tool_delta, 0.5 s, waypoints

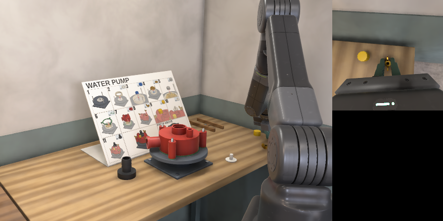R 438 465 1234, 31 87 39, 79 0 -62, 17. Base. Camera 484, 0 28 96, 100 -1 0

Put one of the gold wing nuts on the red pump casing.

R473479420500500501484 B500500500
